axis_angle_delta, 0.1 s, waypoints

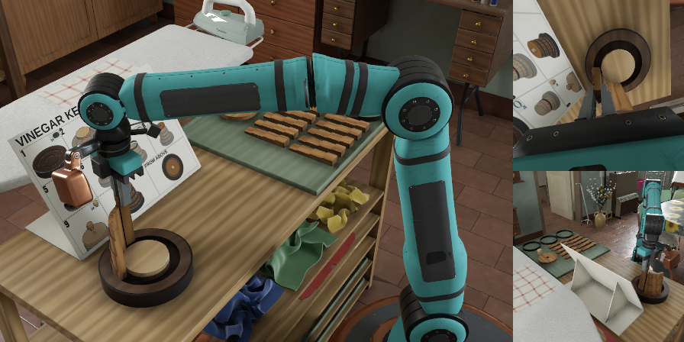R 618 402 173, 0 0 -100, -100 8 0, 10. Camera -172 965 938, 49 -63 -60, -79 -62 0

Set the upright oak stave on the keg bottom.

position: -0.1 0.3 -1.0; rotation: -0.36 0.93 -0.09 0.4; gripper: 0.0
